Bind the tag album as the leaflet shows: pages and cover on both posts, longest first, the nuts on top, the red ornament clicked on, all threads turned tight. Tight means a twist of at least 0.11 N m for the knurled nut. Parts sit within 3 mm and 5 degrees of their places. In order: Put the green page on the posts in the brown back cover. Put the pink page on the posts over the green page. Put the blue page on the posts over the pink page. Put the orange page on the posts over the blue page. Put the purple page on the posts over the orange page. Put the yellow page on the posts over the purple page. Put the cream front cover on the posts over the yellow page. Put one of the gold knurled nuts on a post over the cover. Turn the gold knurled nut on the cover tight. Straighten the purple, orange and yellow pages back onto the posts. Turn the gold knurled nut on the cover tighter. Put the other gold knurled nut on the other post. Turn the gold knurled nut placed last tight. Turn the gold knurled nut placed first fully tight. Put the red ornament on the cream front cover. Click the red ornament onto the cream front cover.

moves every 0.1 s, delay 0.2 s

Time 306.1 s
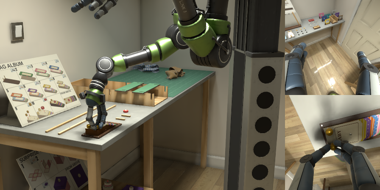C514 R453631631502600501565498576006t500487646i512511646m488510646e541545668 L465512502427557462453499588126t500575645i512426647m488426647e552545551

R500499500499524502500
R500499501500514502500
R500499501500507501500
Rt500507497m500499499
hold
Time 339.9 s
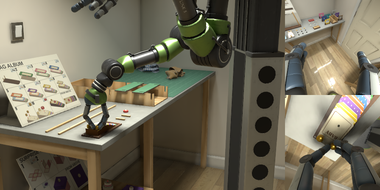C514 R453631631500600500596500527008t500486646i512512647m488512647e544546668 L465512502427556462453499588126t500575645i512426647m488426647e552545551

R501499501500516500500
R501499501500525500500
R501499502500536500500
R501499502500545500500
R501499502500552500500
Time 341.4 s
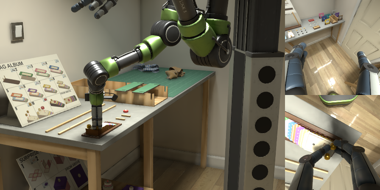C514 R453631632499600499504499400007t500487645i512511646m488511647e524541655 L465512502427556462453499588126t500575645i512426647m488426647e552545551

R502499501500548499500
R501499501500538499500
R501499501500529499500t500503499i500498500m500496499
R501499501500519499500
Ri500498499
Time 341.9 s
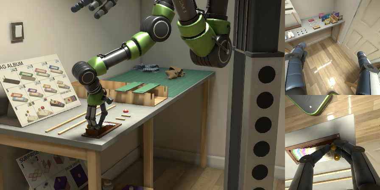C514 R454631632500600500440500420007t500487645i512511646m488512647e513536652 L465512502427557462453499588126t500575645i512426647m488426647e552545551

hold
hold
hold
hold
hold
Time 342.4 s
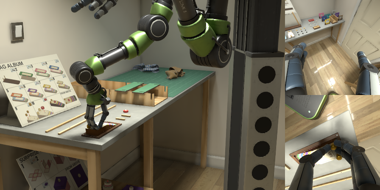C514 R454631632500600500431500428008t500487645i512512646m488512647e511535652 L465512502427557462453499588126t500575645i512426647m488426647e552545551

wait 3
R501499502500505500500
R501499501500510500500
R501499501500519500500
R501500501500527500500i500497499m500495498
R501500501499536500500
R501499501499543500500
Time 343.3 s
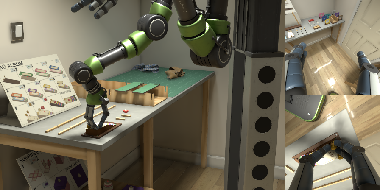C514 R454631632500600500422500437008t500487645i512512646m488512647e510534652 L465512502427557462453499588126t500575645i512426647m488426647e552545551

R502499500500550500500t500504499
R502499500500554500500t500505498i500497499
R502499500500557499500
R502499500499558499500
R501499500499556499500i500496499m500495498
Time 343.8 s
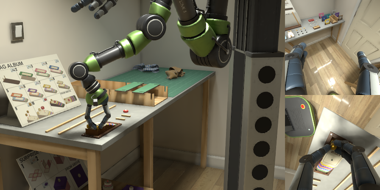C514 R454631632499600500400499495007t500487645i512512646m488512647e508535656 L465512502427557462453499588126t500575645i512426647m488426647e552545551

R501499500499553500500
R501499501499547500500
R501499501499541500500
R501499501499532500500
R502500501499523500500
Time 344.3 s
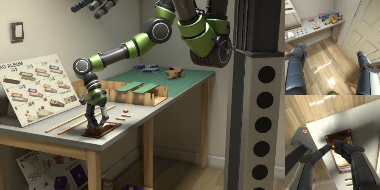C514 R454631631500600500422500563007t500487645i512511646m488511646e515538662 L465512502427557462453499588126t500575645i512426647m488426647e552545551

R501500501499514500500
hold
hold
hold
hold
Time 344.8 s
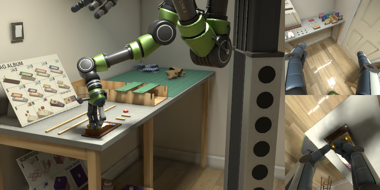C514 R453631631500600499441501581007t500487645i512510646m488512646e520540664 L465512502427557462453499588126t500575645i512426647m488426647e552545551

R501499502501505501500
R501499502501512500500
R501499501500522500500
R501500501500532500500
R501500501500542500500i500499500m500495499
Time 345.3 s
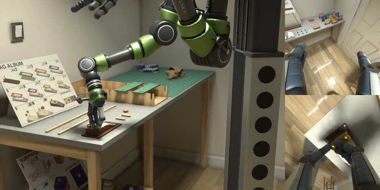C514 R453631631500600500447501585007t500487645i512510646m488512646e521541664 L465512502427557462453499588126t500575645i512426647m488426647e552545551

R501500502500551500500
R501500502500559501500
R501500502500564501500
R501500501500564501500
R501500501499562501500
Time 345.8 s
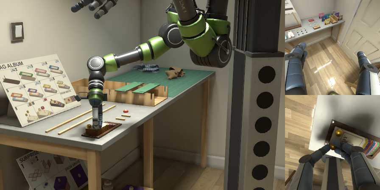C514 R453631631501600500508500600007t500486645i512509646m488511647e531544667 L465512502427557462453499588126t500575645i512426647m488426647e552545551

R500499501499555501500
R500499501499548502500
R500499501500537502500m500498499
R500499501500527502500
R500499501500516502500
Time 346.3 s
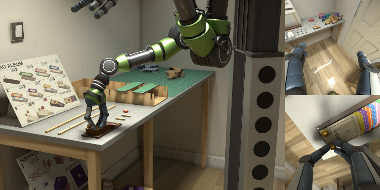C514 R453631631501600499576499565007t500486645i512510647m488510647e542545669 L465512502427557462453499588126t500575645i512426647m488426647e552545551

R500499501500508501500
Rt500505499i500500499m500497499
hold
hold
hold
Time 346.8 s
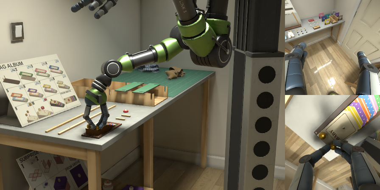C514 R453631631500600499587500550007t500487645i512511646m488512647e544546669 L465512502427556462453499588126t500575645i512426647m488426647e552545551

R501499501500497500500t500503499i500499500
R502499501500492500500t500501500m500499500
R502497501500480500500t500499500i500501500m500501500
R502494501500468500500t500498500i500502500m500502500
R502492501500452500500t500497500i500504500m500504500
R501491500500440501500t500498499m500504500
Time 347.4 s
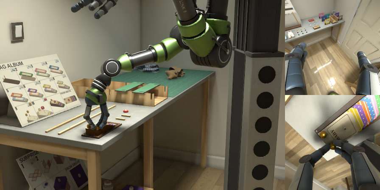C514 R453630631500600500580500560010t500485646i512512646m488513647e544546669 L465512502427557462453499588126t500575645i512426647m488426647e552545551

R501492499499432501500
R500495498498427501500m500503500
R500497499498425500500i500501500m500501500
R500498500498424500500i500501500m500500499
R501498500499424500500
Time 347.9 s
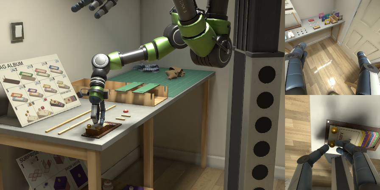C514 R454628631500600501508499600017t500482645i512515646m488517647e536545668 L465512502427556462453499588126t500575645i512426647m488426647e552545551

R502498501499424499500i500501500
R503498501500424499500
R502498502501424499500
R502498502501424499500
R501498502501425499500
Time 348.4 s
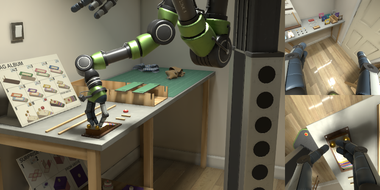C514 R453628631498600499418499557017t500482645i512516646m488517646e519540663 L465512502427556462453499588126t500575645i512426647m488426647e552545551

R501498502501425499500
R501498502502424500500
R501498502502424500500
R501498502502424500500
R501499502502424500500
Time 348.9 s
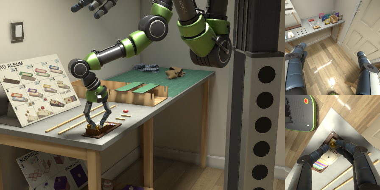C514 R453628632499600498409498458017t500482645i512516646m488517646e511536656 L465512502427557462453499588126t500575645i512426647m488426647e552545551

R500499502502424501500
R500499502501424501500
R500498502501424501500
R500498502501424501500
R500499501501424502500
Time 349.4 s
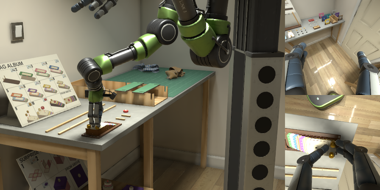C514 R453628632500600498490498401017t500482645i512516646m488517646e520539654 L465512502427557462453499588126t500575645i512426647m488426647e552545551

R500499501501424502500
R500499500500424502500
R500500500500427502500
R500501500499430503500
R499502500499436503500
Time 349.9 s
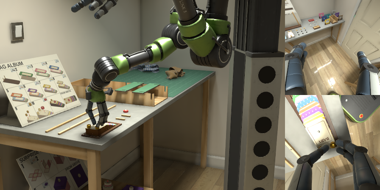C514 R453628632502600499581498441017t500482645i512516646m488517646e536544662 L465512502427557462453499588126t500575645i512426647m488426647e552545551

R499503500499443503500
R498504500499456503500
R498505500499470503500
R499504500499482502500
R500503501
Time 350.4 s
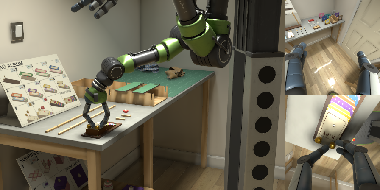C514 R453629632501600500599499516017t500482645i512516646m488517646e544546668 L465512502427556462453499588126t500575645i512426647m488426647e552545551

hold
hold
hold
hold
R501500500499501500500
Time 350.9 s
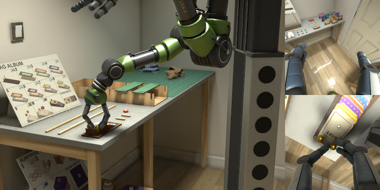C514 R453631632500600500596500528017t500482645i512516646m488517646e544546669 L465512502427556462453499588126t500575645i512426647m488426647e552545551

R501500500500508500500
R501500500500518500500
R501499500500529500500
R501499500500538500500
R500499501500540500500
R499498501500536501500
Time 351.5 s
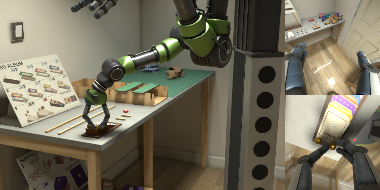C514 R453631631501600499600499507017t500482645i512516646m488517646e544546668 L465512502427557462453499588126t500575645i512426647m488426647e552545551

R499499501500525501500
R499499501500514501500
hold
hold
hold
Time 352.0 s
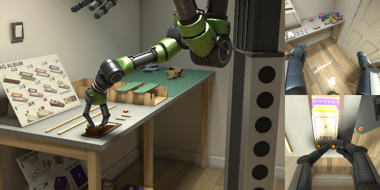C514 R453631632500600499595500470017t500482645i512516646m488517646e541545666 L465512502427557462453499588126t500575645i512426647m488426647e552545551

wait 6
Rt500503500i500497500m500497500
R502499500t500504500i500495500m500496500
Rt500504500m500496500
R502500500t500505500i500495500m500495500
R501500500t500499500i500495500m500495500
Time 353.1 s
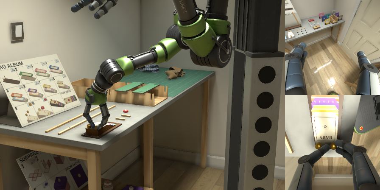C514 R453631631500600499595500469011t500485645i512513647m488514646e541545666 L465512502427557462453499588126t500575645i512426647m488426647e552545551

Rt500499500i500500499m500495500
Rt500503499i500498499m500499500
Rt500507498i500497499m500498499
Ri500496499m500499499
Rt500505498i500497499
Ri500496499
Rm500498499
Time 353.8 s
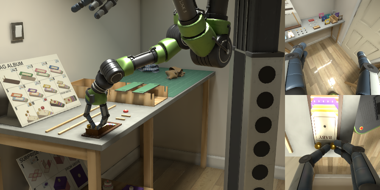C514 R453631631500600499595500469008t500487645i512512647m488511647e541545666 L465512502427557462453499588126t500575645i512426647m488426647e552545551

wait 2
R501500500500501500500t500506498i500495498m500497498
R501501500500503500500t500511496i500492496m500493497
R501501501500508500500t500515494i500488495m500490496
R501502501500513500500t500516493i500488495
R501501501500520500500t500517492i500487494m500490496
R501501501500527500500i500486494m500489495
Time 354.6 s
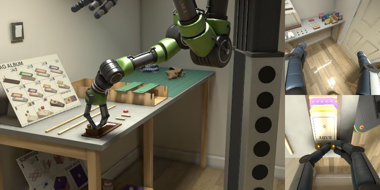C514 R453631631500600499593500464005t500488645i512511646m488509646e540545665 L465512502427556462453499588126t500575645i512426647m488426647e552545551

R501501501500534500500
R502501501500538499500
R502501501500538499500m500490496
R502501501500535500500
R502501501501528500500
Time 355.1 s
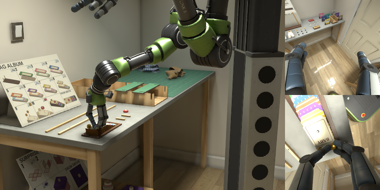C514 R453631632500600499572499430004t500488645i512510646m488509645e535544662 L465512502427556462453499588126t500575645i512426647m488426647e552545551

R501501501501521500500i500488495m500488495
R501501500500513500500
hold
hold
hold
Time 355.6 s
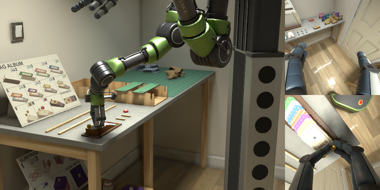C514 R453631632500600500546500411004t500488645i512509645m488510646e530543658 L465512502427556462453499588126t500575645i512426647m488426647e552545551

hold
R501501500500502500500
R501501500500504500500i500490496m500487494
R501501500500508500500
R501501501500512500500
R501501501500519500500
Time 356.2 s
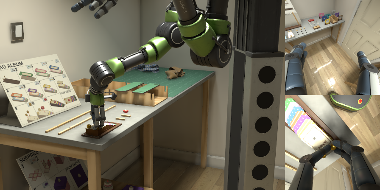C514 R453631632500600499544500410004t500488645i512509645m488510646e529542658 L465512502427556462453499588126t500575645i512426647m488426647e552545551

R501501501500524499500
R501501500500528499500
R501501500500528500500
R501501501500524500500i500493497m500484493
R500501501500519500500
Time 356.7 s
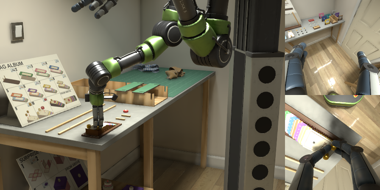C514 R453631632500600500521500402004t500488644i512507645m488511646e525541656 L465512502427556462453499588126t500575645i512426647m488426647e552545551

hold
R500500501500507500500i500496498m500484493
hold
Ri500498499m500482492
hold
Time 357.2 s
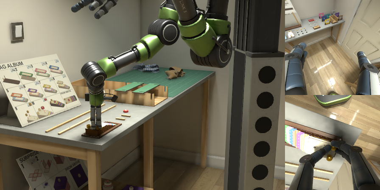C514 R453631632500600500497500400002t500489644i512504644m488512646e521539654 L465512502427556462453499588126t500575645i512426647m488426647e552545551

hold
R500499500t500508497i500499500m500490497
R500497500t500501500i500499500m500499500
R500495500t500498500i500501500m500501500
R500493501500499500500t500497500i500503500m500502500
R500492501500492500500t500497499i500504500m500502499
R500492501500482500500i500504500
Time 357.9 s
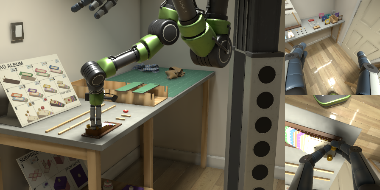C514 R453631632500600500496500400005t500487645i512504644m488515647e521540654 L465512502427557462453499588126t500575645i512426647m488426647e552545551

R501495500499466500500t500499500i500504501
R501497500499451500500i500504500m500499500
R501500500500441500500i500506501m500500501
R500502501500437501500t500499500i500506501
R500503501501440502500t500499501i500505502
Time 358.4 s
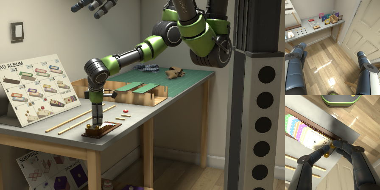C514 R453628632500600499526499404011t500484644i512509645m488516646e527542657 L465512502427557462453499588126t500575645i512426647m488426647e552545551

R500504501500447502500t500498501
R500504501500460502500i500502501
R500504501500472501500
R501503501500484501500i500501500
hold
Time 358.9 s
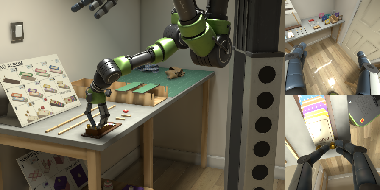C514 R453630631501600500588499453016t500483645i512515646m488516647e539545664 L465512502427556462453499588126t500575645i512426647m488426647e552545551

Ri500501500
hold
hold
hold
hold
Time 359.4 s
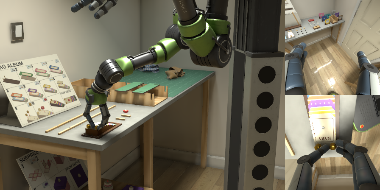C514 R453631631500600500592500462017t500482646i512516646m488516647e540545665 L465512502427556462453499588126t500575645i512426647m488426647e552545551

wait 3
R499500500t500503500i500497500m500496500
R498500499t500505500i500495500m500494500
R498500499t500505500
Rt500505500i500495500m500494499
Rt500499500i500499500m500496500
Rt500503499i500497499m500497499
Rt500506497i500495498m500496498
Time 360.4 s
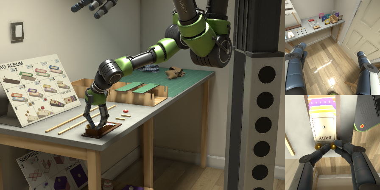C514 R452631631500600500592500462009t500486646i512513647m488511647e539545665 L465512502427556462453499588126t500575645i512426647m488426647e552545551

hold
Rt500507497i500495498m500496498
Rt500506498
hold
Rt500508498i500493498m500494498
R501500500t500514494i500489495m500489495
R501501500500501500500t500519491i500485494m500485494
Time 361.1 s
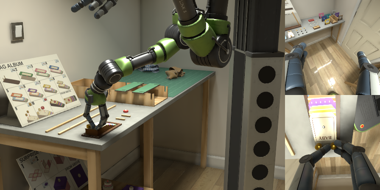C514 R452631631500600500592500462007t500487645i512512647m488510647e539545665 L465512502427556462453499588126t500575645i512426647m488426647e552545551

R500501500500504500500
R501501500500509500500i500485493
R501501501500515500500m500487494
R501501501500521500500
R501501501500527500500
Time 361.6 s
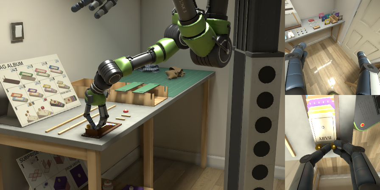C514 R452631631500600500590500457004t500489645i512511646m488508646e538545664 L465512502427556462453499588126t500575645i512426647m488426647e552545551

R501501501500532500500
R501501501500535500500
R501501501500535500500
R501500501500530500500
R501500501500523500500
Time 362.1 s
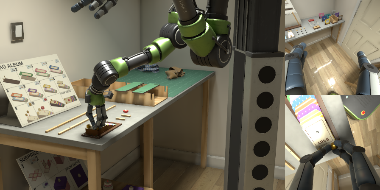C514 R452631631500600499567500426003t500489644i512512646m488506645e533544661 L465512502427557462453499588126t500575645i512426647m488426647e552545551

R501500500500514500500
hold
hold
R501500500500502500500
Ri500485494m500491496
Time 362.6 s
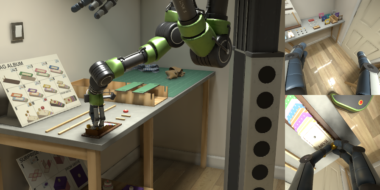C514 R452631632500600500548500412003t500489644i512512646m488506645e529542658 L465512502427557462453499588126t500575645i512426647m488426647e552545551

hold
hold
hold
R501500500500502500500
R501500500500505500500
R501500500500509500500
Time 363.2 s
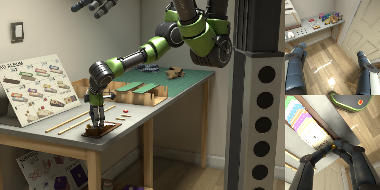C514 R452631632500600500547500412003t500489644i512512646m488506645e529542658 L465512502427556462453499588126t500575645i512426647m488426647e552545551

R501500501500515500500
R501500501500521500500
R501500501500528500500
R502500500500531500500
R501500500500528500500
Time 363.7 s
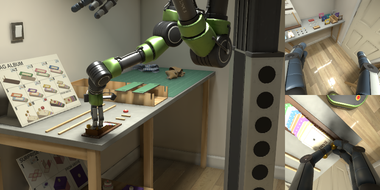C514 R452631632500600500527500404003t500489644i512512646m488506645e525541656 L465512502427556462453499588126t500575645i512426647m488426647e552545551

R501500500500522500500
hold
hold
Ri500486494m500489494
hold
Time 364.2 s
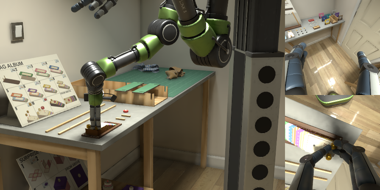C514 R452631632500600500502500400003t500489644i512511646m488506645e521539654 L465512502427556462453499588126t500575645i512426647m488426647e552545551

hold
R501500500500502500500
hold
R501500500500505500500
R501499500500509500500
R501499500500515500500
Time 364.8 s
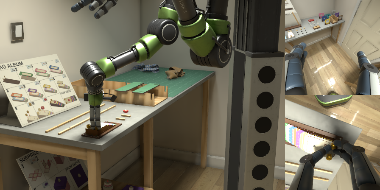C514 R453631632500600500499500400003t500489644i512511646m488507645e520539654 L465512502427556462453499588126t500575645i512426647m488426647e552545551

R501499500500520500500
R501499500500527500500
R501499500500530500500
R501499501500528500500
R501499500500522500500
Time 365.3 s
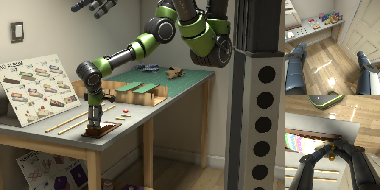C514 R453631632500600500475500403003t500489645i512511646m488507645e517538653 L465512502427556462453499588126t500575645i512426647m488426647e552545551

R501500501500514500500
hold
hold
hold
hold
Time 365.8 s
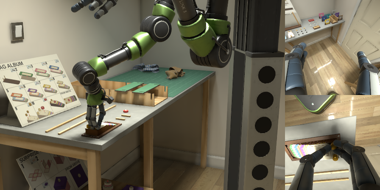C514 R453631632500600500453500411003t500489645i512511646m488508645e513536652 L465512502427556462453499588126t500575645i512426647m488426647e552545551

hold
hold
hold
hold
hold
